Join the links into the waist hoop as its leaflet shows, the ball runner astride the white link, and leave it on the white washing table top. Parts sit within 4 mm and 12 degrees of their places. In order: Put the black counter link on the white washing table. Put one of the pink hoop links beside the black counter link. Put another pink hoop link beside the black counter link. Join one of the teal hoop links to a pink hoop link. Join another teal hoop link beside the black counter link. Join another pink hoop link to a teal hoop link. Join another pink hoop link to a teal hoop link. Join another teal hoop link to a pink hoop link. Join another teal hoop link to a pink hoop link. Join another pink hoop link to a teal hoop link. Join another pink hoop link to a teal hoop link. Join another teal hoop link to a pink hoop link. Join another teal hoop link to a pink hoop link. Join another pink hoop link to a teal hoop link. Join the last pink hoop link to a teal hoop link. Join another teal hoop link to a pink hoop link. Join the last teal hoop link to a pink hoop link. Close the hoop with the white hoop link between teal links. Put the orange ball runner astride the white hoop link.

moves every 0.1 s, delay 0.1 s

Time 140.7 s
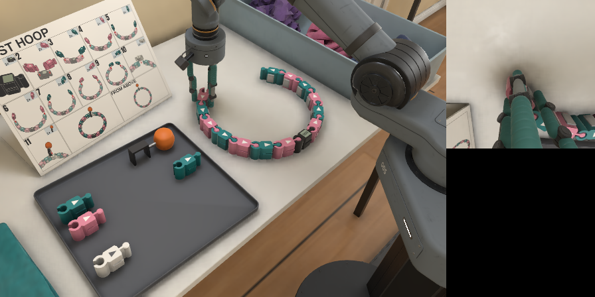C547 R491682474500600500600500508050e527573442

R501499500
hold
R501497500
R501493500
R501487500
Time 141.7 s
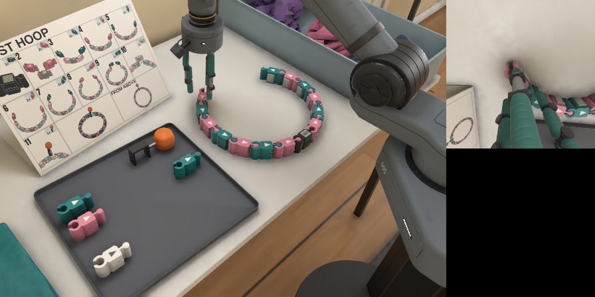C547 R487669467500600499600500509048e527565436

R473486452
R471489448
R470494447
R470498446
R470500446500499500500
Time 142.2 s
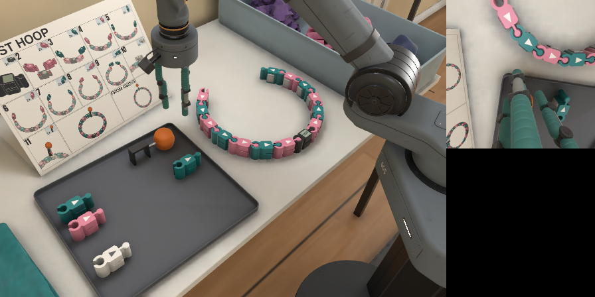C547 R473664439500600500600500509047e519561418

R470500447
R470500447
R470500447
R470500447
R470501447499500501500
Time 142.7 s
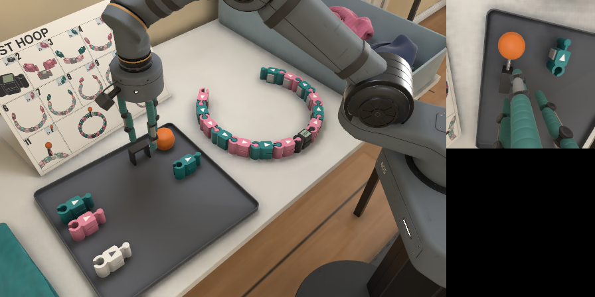C547 R457664410500600500600500509047e509564399

R470501447
R470503447500499501500
R470508447
R470512448
R474513456
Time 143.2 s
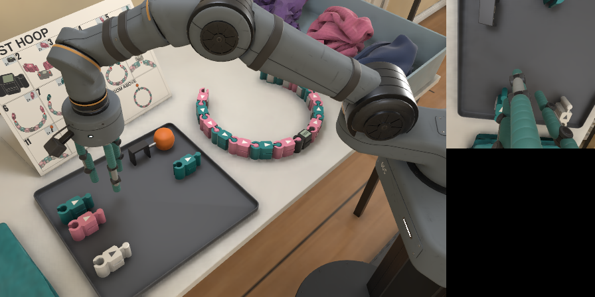C547 R441668378500600500599500510047e499577380

R480512465
R486511478
R491510487
R495509496
R498506499
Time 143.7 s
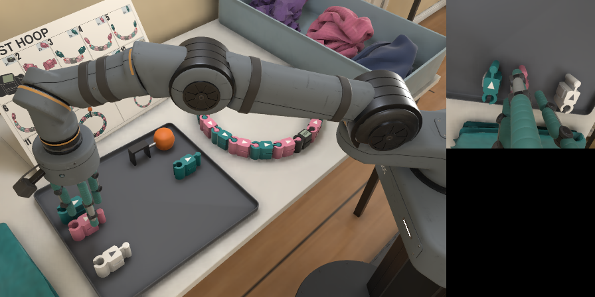C547 R436673369499600500599501510047e494589372

R499503501
hold
hold
hold
R499502500500500501500
R499504501
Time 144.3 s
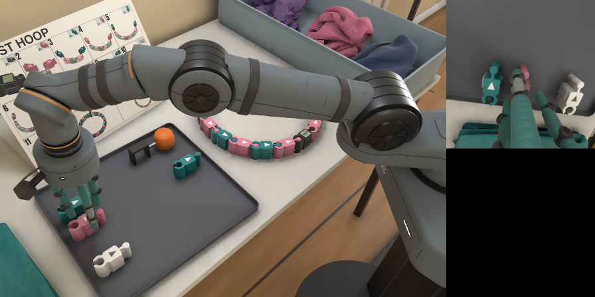C547 R435674369498600500599502510047e494589372

R499509501500500501500
R499514500
R500517499
R499515500
R499508500
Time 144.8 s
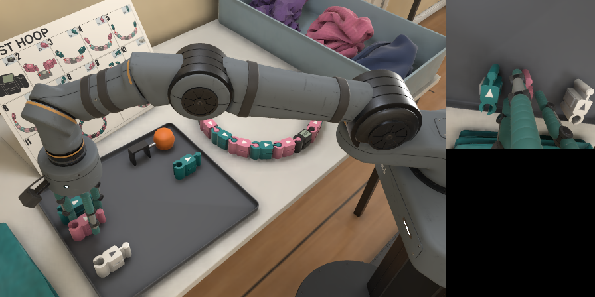C547 R435681369498600500599502510047e494592373

R500503500500500500478
hold
hold
hold
hold
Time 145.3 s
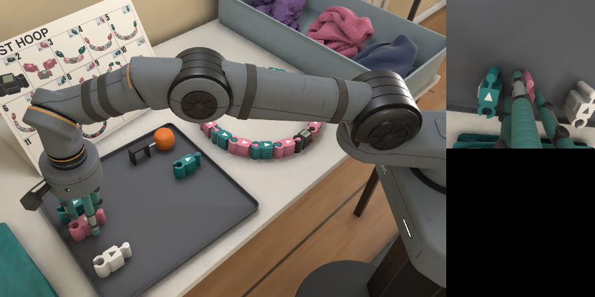C547 R435682369498600500599502510038e494593373

hold
R500498500
R500492500
R500484500
R500475500
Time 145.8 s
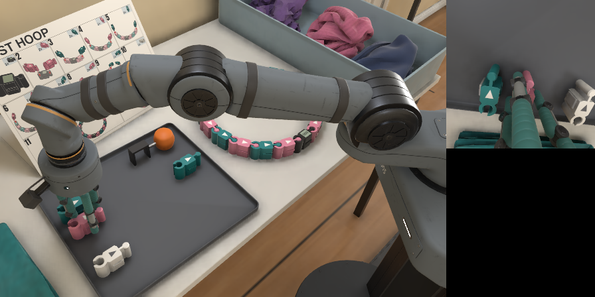C547 R435677369498600500599502510037e494590373

R501469501
R506471508500496500500
R512477516500491500500
R520482529500485499500
R527485538500480499500
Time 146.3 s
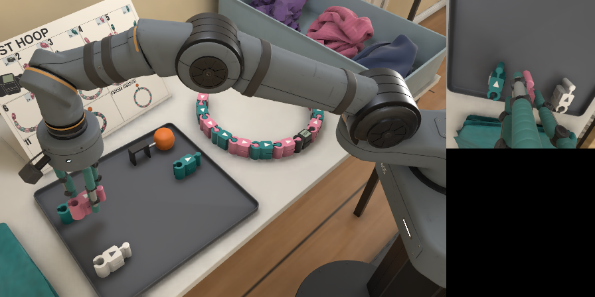C547 R439665376497600500597503523037e499576377

R533488546500476499500e523467537
R536490550500473499500
R537493552500472498500
R537495551500472498500
R537498550500472498500
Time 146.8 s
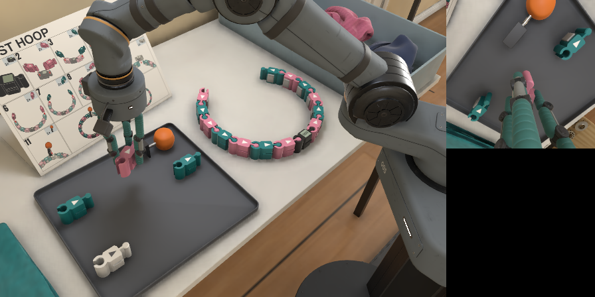C547 R459660406498600499571502570037e512561397

R537499552500472499500
R536500552500473499500
R536500552500473499500
R536501551501472499500
R536500551500472499500
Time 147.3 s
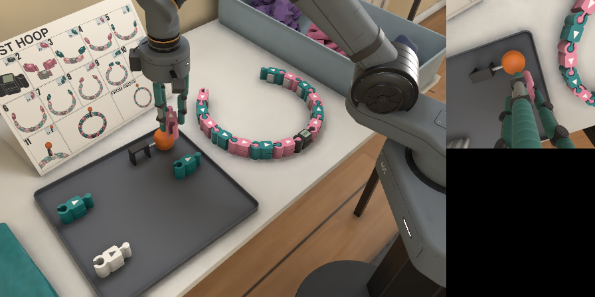C547 R476660431499600499532502595037e524555416

R536500551500472499500
R536500552500472499500
R536500551500472499500
R537500551500472499500
R536500552501472500500
